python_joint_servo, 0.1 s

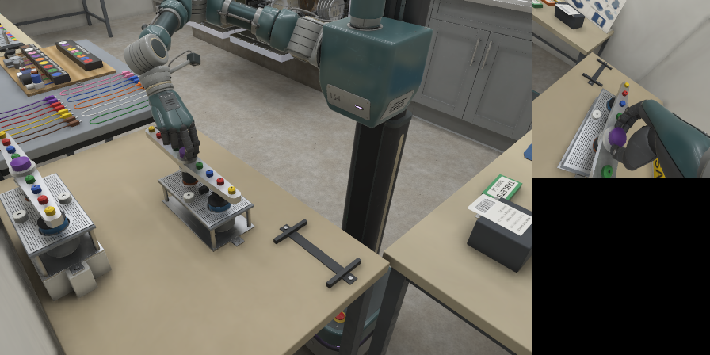R joints 119 59 -120 106 132 -56 -51, 479 -145 961, -1 0 -100, 12 99 0, 26, tips 14 27 124, 24 68 125, 6 68 125, -10 41 57, -22 41 52. Torso joints 617. Base. Camera 834 558 1458, -52 -61 -60, -76 65 -1
arm.servo_j([2.079, 1.021, -2.100, 1.847, 2.296, -0.973, -0.895])
arm.gripper.move(0.026)
arm.move_thumb(0.014, 0.027, 0.124)
arm.move_index(0.024, 0.068, 0.125)
arm.move_middle(0.006, 0.068, 0.125)
arm.move_ring(-0.010, 0.041, 0.057)
arm.move_little(-0.022, 0.041, 0.052)
torso.move(0.617)
base.move(0.000, 0.000, 0.000)

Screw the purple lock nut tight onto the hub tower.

arm.servo_j([2.243, 1.061, -2.263, 2.004, 2.057, -0.758, -0.374])
arm.gripper.move(0.011)
arm.move_thumb(0.018, 0.045, 0.119)
arm.move_index(0.023, 0.057, 0.122)
arm.move_middle(0.006, 0.059, 0.122)
arm.move_ring(-0.011, 0.042, 0.056)
arm.move_little(-0.022, 0.042, 0.051)
torso.move(0.616)
